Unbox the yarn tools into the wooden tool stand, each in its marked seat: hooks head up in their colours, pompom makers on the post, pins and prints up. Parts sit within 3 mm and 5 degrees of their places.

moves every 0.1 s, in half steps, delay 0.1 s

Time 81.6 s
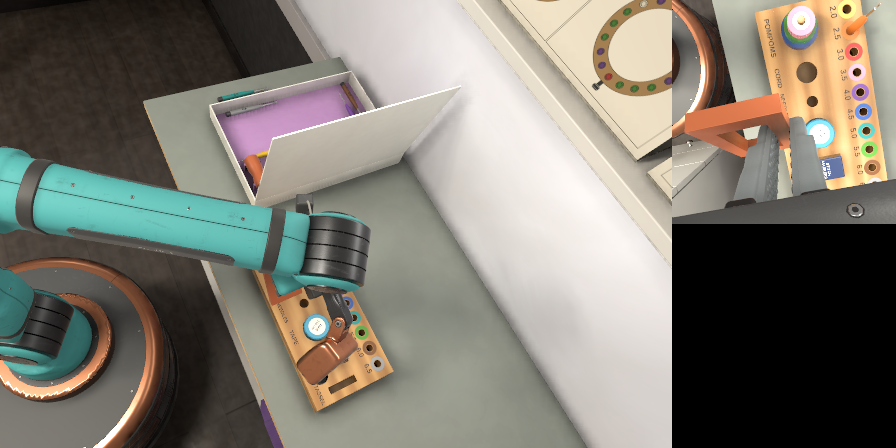C560 R517684320489596527588497547010

R576562413526500511500
R576564416526500511500
R577568418524500510500
R578572424524500510500
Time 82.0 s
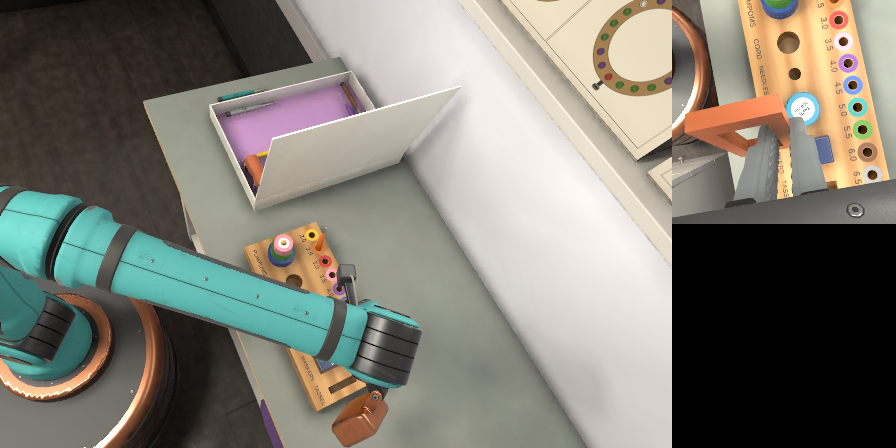C560 R531694305482589542588496546010

R577576430524500510500
R575578436522500509500
R565576446520500510500
R550570458518500509500
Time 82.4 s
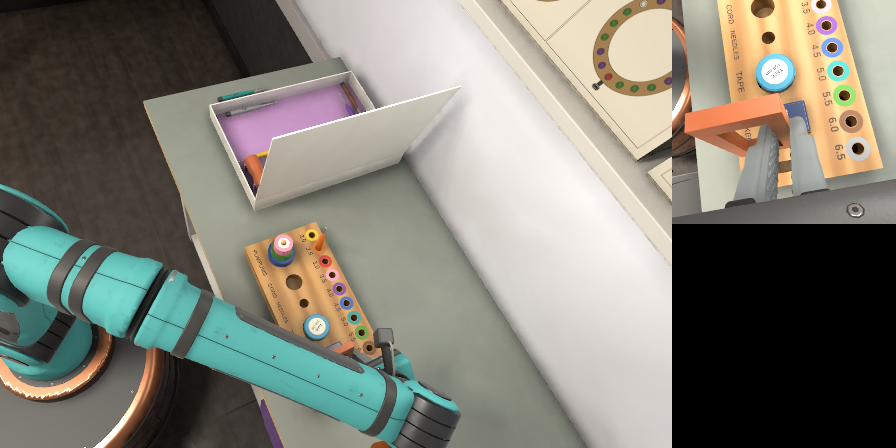C560 R544708293476581553589496546010

R530560474515500507500
R515546488510500504500
R505528496
hold
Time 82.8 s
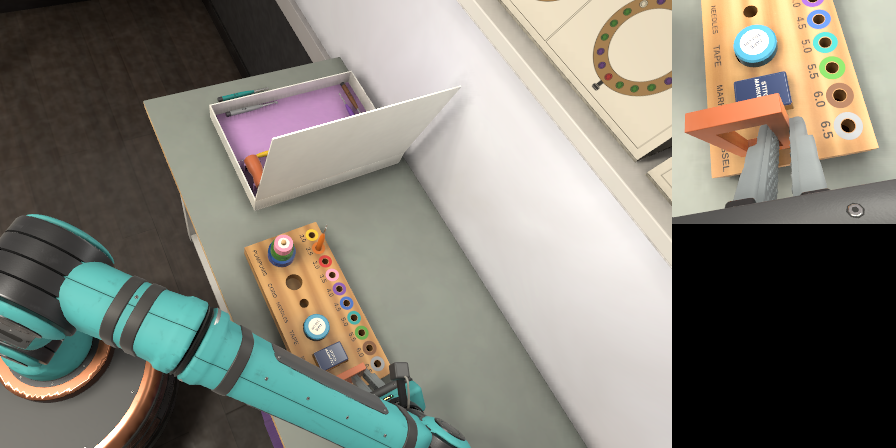C560 R550718289473576559589496546010

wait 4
R497496501
R495496504
hold
hold
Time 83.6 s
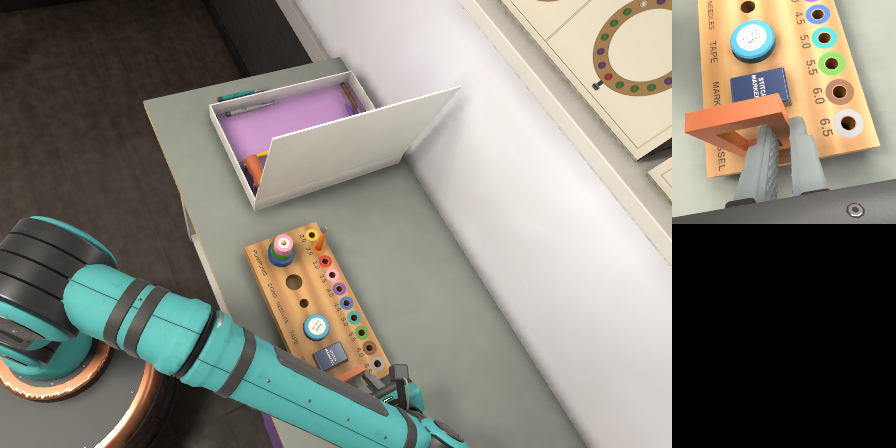C560 R550719289473576560589496546010

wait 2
R497498501
R496502500
R496504500501500498500
R498506499
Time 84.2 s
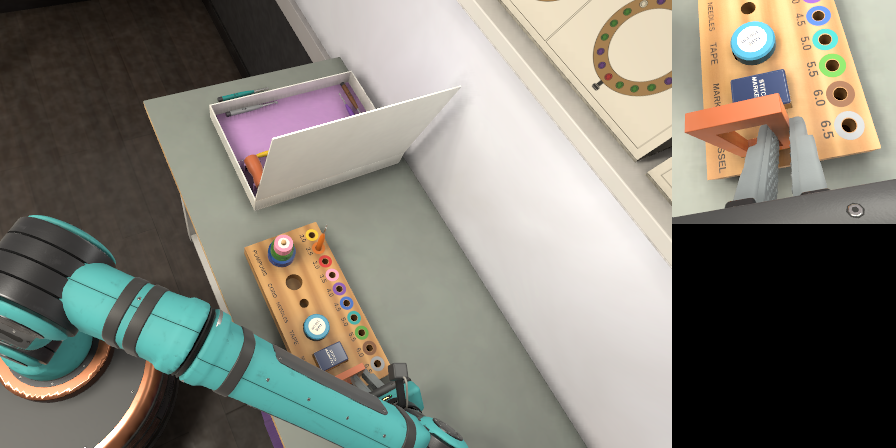C560 R550719290473576560589496546010

R498506499502500501500
R496506500504500505500
R496504500506500509500
R498506499510500511500
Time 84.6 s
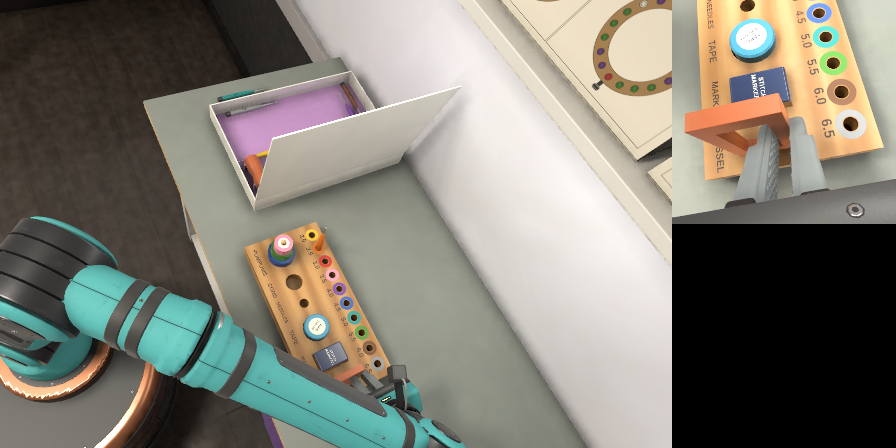C560 R550720289472575560589496546010

R502506497509500513500
R502508497
R501510498
R498508499
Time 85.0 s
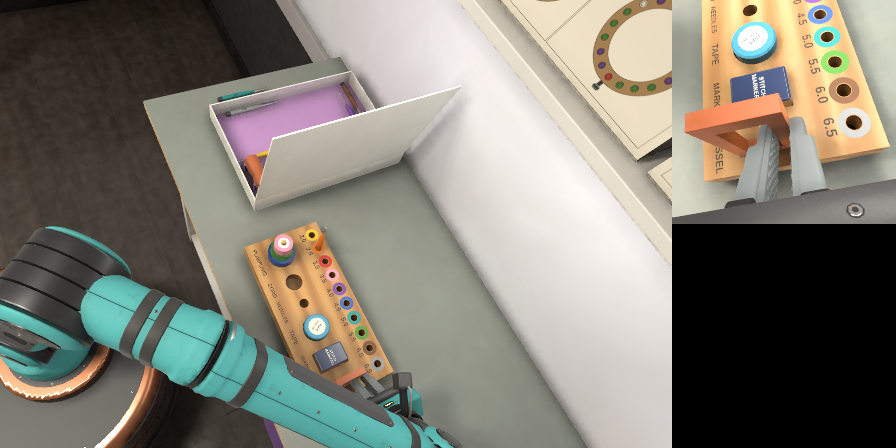C560 R550722289468570564589500546010

R497510501
R497512501
R497512501
R498512499
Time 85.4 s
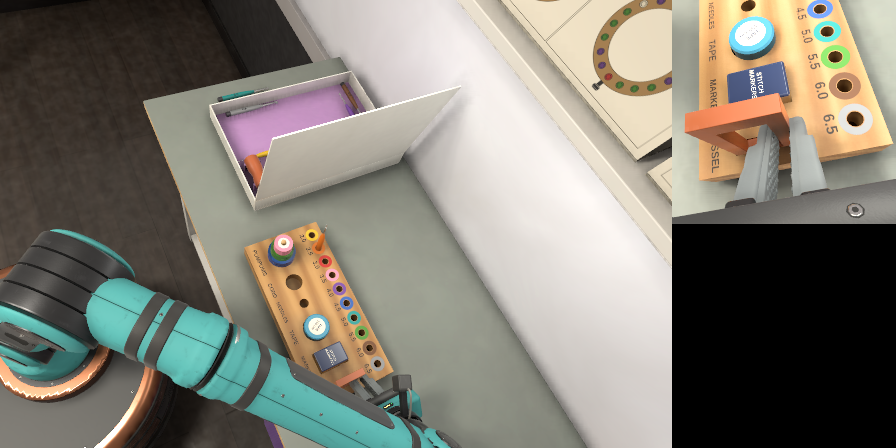C560 R550724289467570564589500546010

R498512499
hold
R497504501
hold
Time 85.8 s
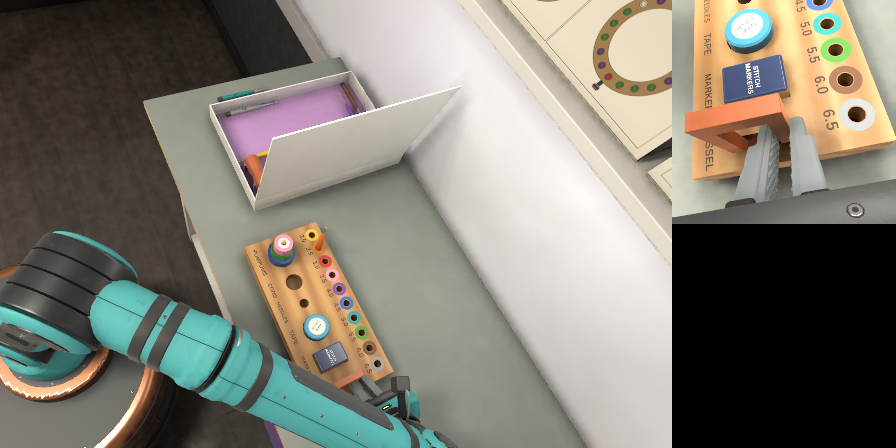C560 R550727289467570564589500546010

hold
R497498501
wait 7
R497496501500500500510
R497496501500500500508
R498496499
R503486488
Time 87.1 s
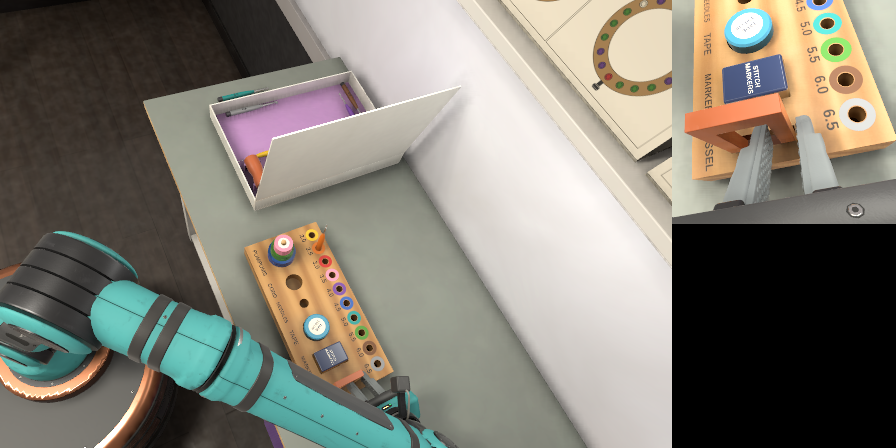C560 R550727289467570564589500546018

R509472475
R502448463492500495500
R489426458481502488500
R452414479471502482500
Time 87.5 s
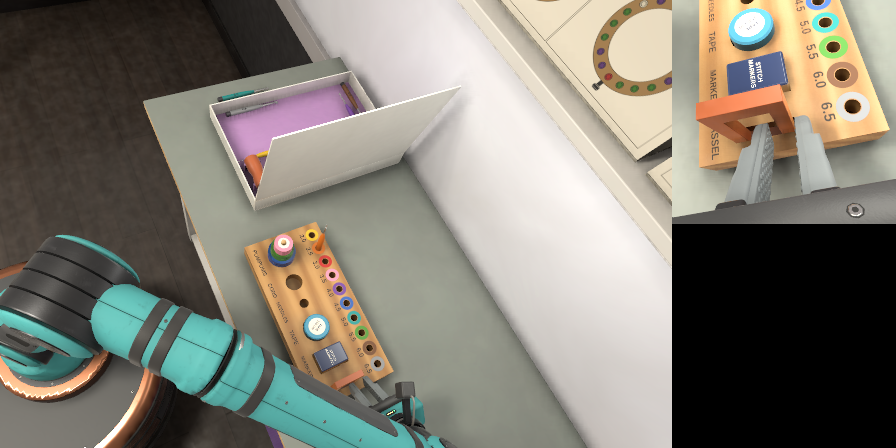C560 R552723285468570563589500546018

R416414506465502476500
R388430543464502475500
R376444566464502475500
R374462584464504478500
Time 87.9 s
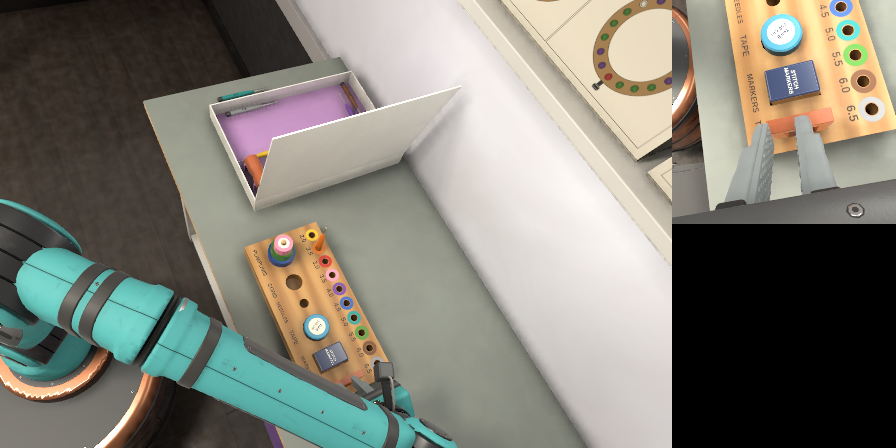C560 R541710285478584550589497545018

R378472593466504479500
R383480604468504480500
R388486611468502480500
R393492617468502480500
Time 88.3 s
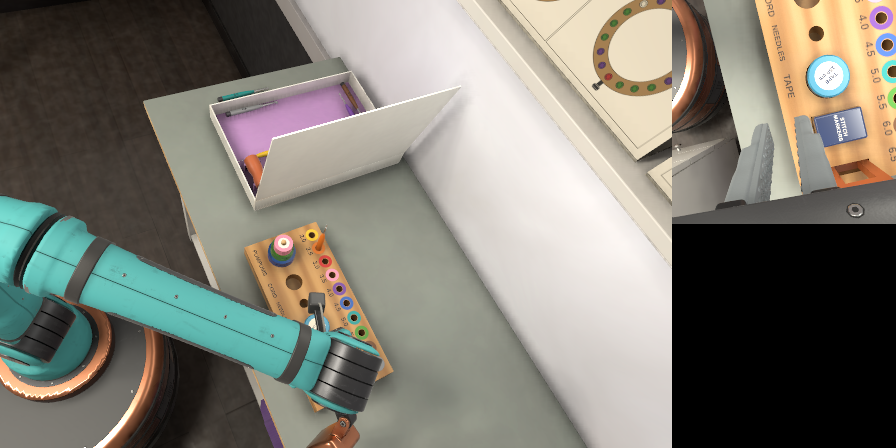C560 R520705300490594532590494543018

R397498622470502481500
R407502621471502482500
R417504621473502483500
R429506616475502484500
